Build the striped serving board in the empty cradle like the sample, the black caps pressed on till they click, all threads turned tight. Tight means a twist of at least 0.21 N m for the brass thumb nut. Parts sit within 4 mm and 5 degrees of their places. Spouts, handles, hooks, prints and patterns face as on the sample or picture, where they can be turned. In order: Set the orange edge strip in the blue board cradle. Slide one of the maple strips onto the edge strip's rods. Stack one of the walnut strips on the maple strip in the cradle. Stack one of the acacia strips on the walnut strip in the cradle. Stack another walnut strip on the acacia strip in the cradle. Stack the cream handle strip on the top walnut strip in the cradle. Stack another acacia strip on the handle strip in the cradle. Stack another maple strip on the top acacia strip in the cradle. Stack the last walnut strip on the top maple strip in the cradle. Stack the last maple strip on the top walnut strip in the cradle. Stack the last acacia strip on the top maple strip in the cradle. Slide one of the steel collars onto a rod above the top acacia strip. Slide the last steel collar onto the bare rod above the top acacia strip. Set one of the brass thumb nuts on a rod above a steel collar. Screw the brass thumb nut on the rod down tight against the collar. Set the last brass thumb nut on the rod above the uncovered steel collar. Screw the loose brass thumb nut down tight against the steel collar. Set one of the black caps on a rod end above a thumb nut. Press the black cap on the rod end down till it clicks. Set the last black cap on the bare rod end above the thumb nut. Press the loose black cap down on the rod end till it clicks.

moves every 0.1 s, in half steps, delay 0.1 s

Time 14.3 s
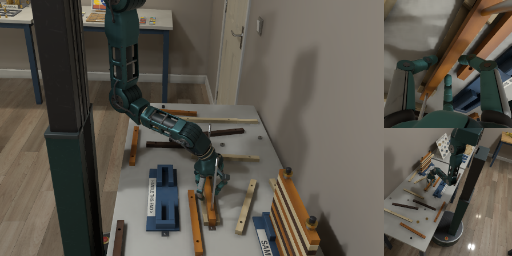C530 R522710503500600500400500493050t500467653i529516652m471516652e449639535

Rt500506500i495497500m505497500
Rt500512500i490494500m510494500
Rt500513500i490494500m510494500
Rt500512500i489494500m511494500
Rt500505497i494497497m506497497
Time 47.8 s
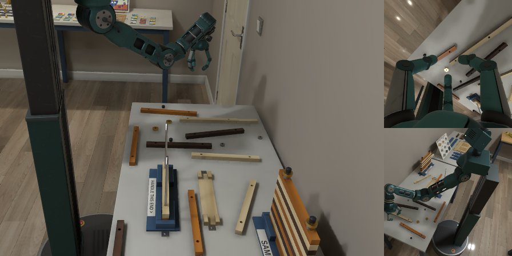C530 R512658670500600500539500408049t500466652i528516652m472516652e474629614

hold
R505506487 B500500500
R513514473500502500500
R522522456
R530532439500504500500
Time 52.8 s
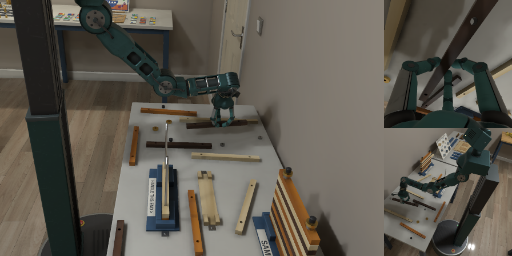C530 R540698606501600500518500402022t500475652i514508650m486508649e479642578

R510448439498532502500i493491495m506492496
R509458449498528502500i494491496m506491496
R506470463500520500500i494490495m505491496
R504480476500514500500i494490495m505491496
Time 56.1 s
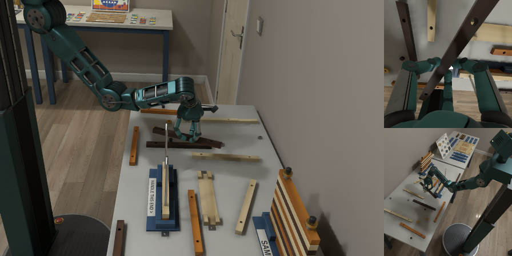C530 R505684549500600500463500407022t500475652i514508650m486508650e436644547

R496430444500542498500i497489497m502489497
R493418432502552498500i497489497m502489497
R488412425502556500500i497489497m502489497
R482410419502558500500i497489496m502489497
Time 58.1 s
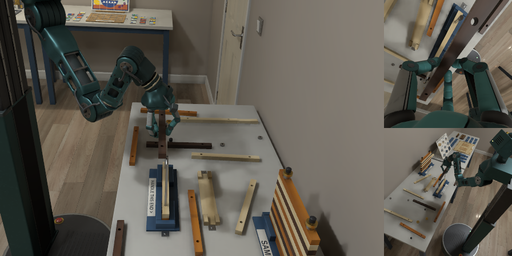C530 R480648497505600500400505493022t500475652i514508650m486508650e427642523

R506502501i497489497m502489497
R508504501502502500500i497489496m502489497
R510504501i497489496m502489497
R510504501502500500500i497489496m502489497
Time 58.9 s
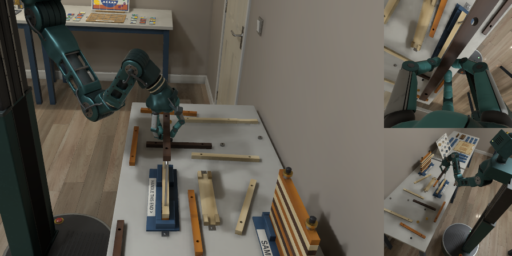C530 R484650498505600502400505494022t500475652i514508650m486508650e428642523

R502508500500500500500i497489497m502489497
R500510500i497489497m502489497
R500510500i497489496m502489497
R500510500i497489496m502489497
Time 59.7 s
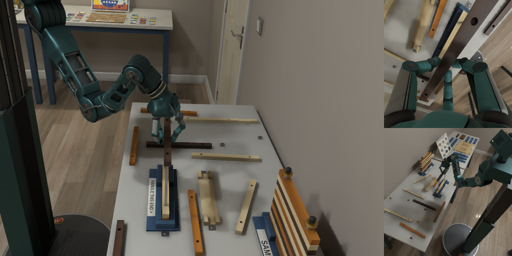C530 R485654498505600502400505494022t500475652i514508650m486508650e427643524

Ri497489497m502489497
Ri497489497m502489497
Ri497489497m502489497
R500502500i497489496m502489497
R500516500i497489496m502489497
R498532500i497489496m502489497
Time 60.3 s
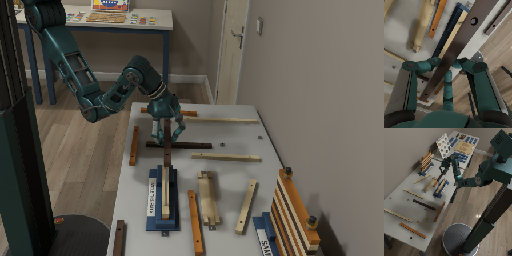C530 R485655498505600502400505494022t500475652i514508650m486508650e426644525

R498552500i497489496m502489497
R500568500i497489496m502489497
R500582502i497489497m502489497
R500586502i497489497m502489497
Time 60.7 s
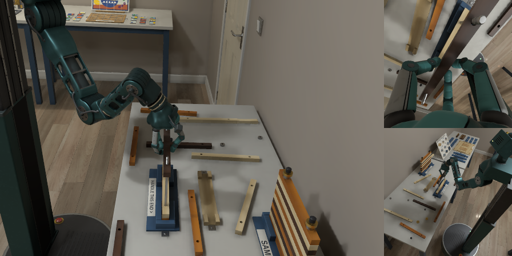C530 R485666498505600502400505494022t500475652i514508650m486508650e422648528

R500588500500500500500i497489497m502489497
R500584500i497489496m502489497
R500576500i497488496m502489497
R500566500i497488496m502489497
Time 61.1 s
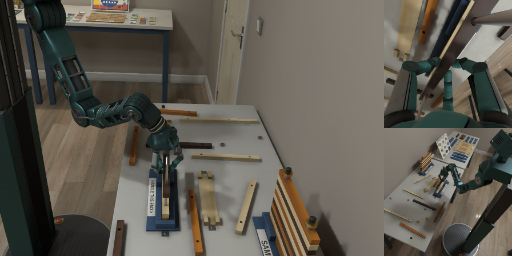C530 R485685498504600502400505494022t500475652i514508650m485508650e416653533

R498552500i497489496m502489497
R498538500i497489496m502489497
R500526500i497489496m502489497
R500516500i497489497m502489497
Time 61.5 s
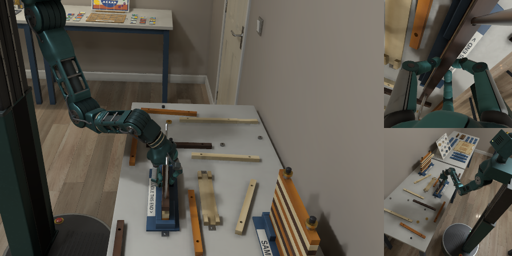C530 R484698498505600502400505494022t500475652i514508650m485508650e413655535

R500508500i497489497m502489497
Ri497489497m502489497
Ri497489497m502489497
Ri497489496m502489497
Rt500513495i497494498m503494498
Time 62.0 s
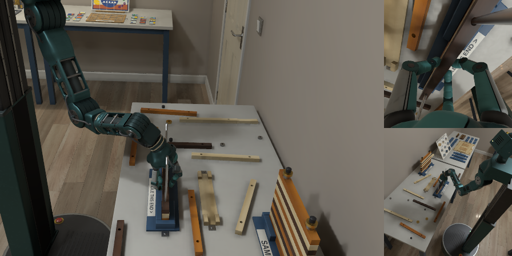C530 R484700498505600502400505494022t500475652i514508650m485508650e413656535

Rt500504499i499498500m500498500
Rt500499500i501500500m499500500
Rt500499500i501501500m499501500
Rt500499499i502501500m498501500
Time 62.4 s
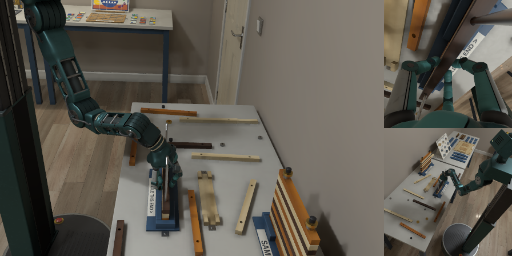C530 R484700498505600502400505494024t500473653i515508650m485509650e413656535

Rt500499499i503502500m497502500
Rt500494500i509505501m491505501
Rt500492500i512507501m488507501
Rt500494501i510506502m490506502
Rt500499500
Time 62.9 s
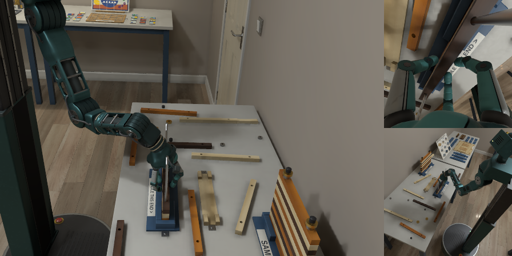C530 R484700498505600502400505494040t500467652i522513651m477513651e413656535

R500496500t500502500
R500482500t500502500
R500462502i501501500
R499440508500496502500
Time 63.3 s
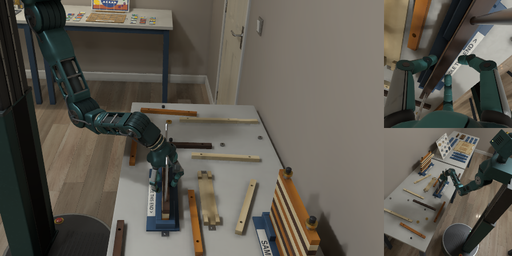C530 R484698498505600502400505494049t500467652i528516652m472516652e413656535

R497418514498490502500
R495402527498484502500
R494394541498480502500
R493390549500478498500
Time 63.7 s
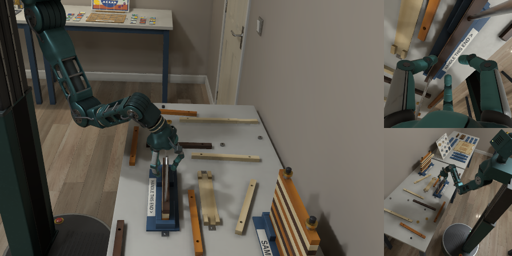C530 R484678502504600501401504485049t500467652i529517652m472516652e418653533

R494392555501478492500
R492398563503482488500
R493410571502486484500
R498432579502486484500
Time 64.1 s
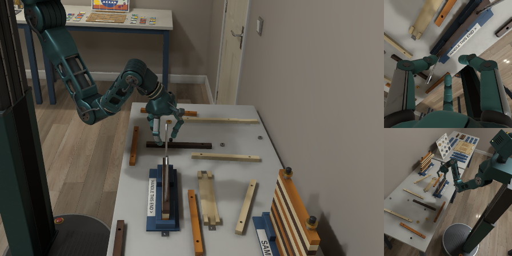C530 R483658513510599501404510472049t500467652i529517652m472516652e422650532

R503454584501484488500
R509480592499482494500
R514506599496480500500
R515530605494478505500
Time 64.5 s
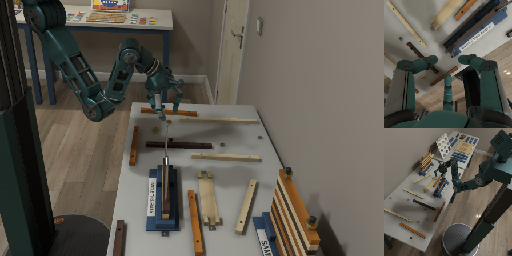C530 R483647531519598503410519461049t500467652i529517652m472516652e425650538

R513550605495476509500
R510564599495474513500
R508576594495472513500
R507584586497472512500
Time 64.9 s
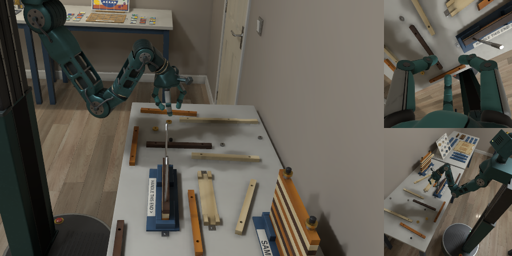C530 R486657554512599501417511445049t500467652i529517652m472516652e424653551

R504588580497472512500
R504590580499472508500
R504588578501472506500
R501582572500474504500
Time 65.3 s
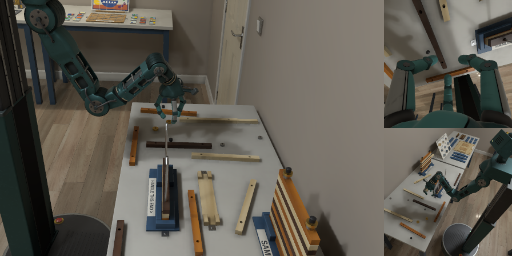C530 R487676573503600500431502428049t500467652i529517652m472516652e419657560

R503574566500476502500
R501562554500480500500
R502548542502486500500
R501532528502490500500
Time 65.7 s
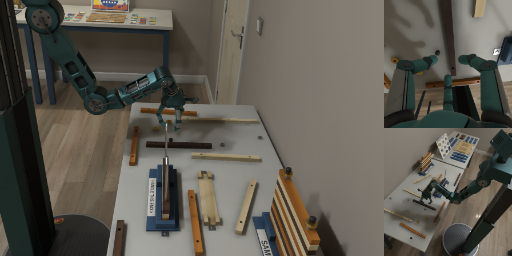C530 R488694588500600499446499416049t500467652i529517652m472516652e417658565

R502520518
R501508508500498500500
hold
hold
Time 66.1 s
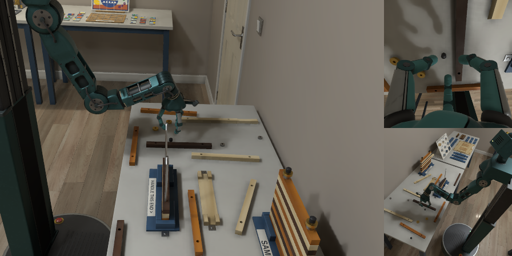C530 R488698592500600500449499414049t500467652i529517652m472516652e417658566

hold
B500500506
B500500521
R500500502 B500500539
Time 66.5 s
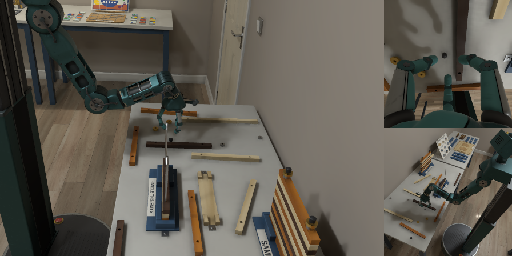C530 R488698593500600500450500413049t500467652i529517652m472516652e417658566

B500500550
B500500549
B500500537
B500500519
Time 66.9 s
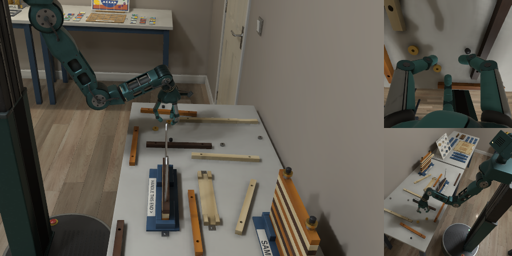C530 R482698611500600500463499407049t500467652i529517652m472516652e415658573

hold
R502500496
hold
hold
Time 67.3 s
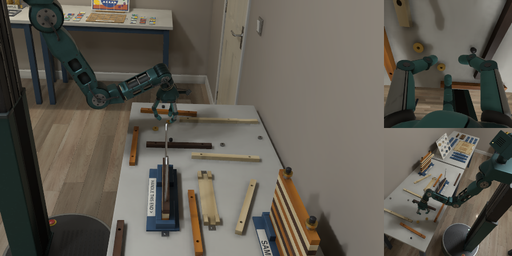C530 R481698613500600500465500406049t500467652i529517652m472516652e415658575

hold
R500496516500496500500
R501492534500492500500
R504488558500488500500
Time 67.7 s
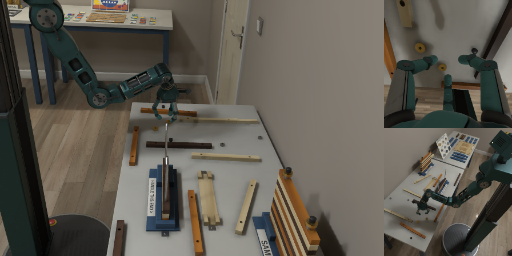C530 R481697615500600500467500406049t500467652i529517652m472516652e415657576

R504484580500484500500
R504478598500480500500
R505476610502476500500
R505482606502476500500
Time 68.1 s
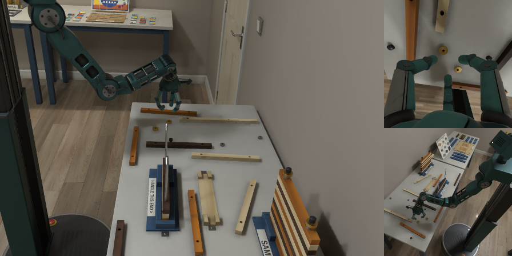C530 R482693634500600499480499402049t500467652i529517652m472516652e421652584

R504490594500480500500
R504500576502484500500
R502510556502488498500
R501526534502492498500
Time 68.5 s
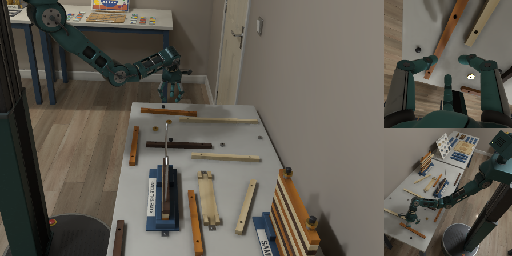C530 R483692653500600499494499400049t500467652i529517652m472516652e429643597

R502540518502496500500
R501538506
R500526502
R500514500
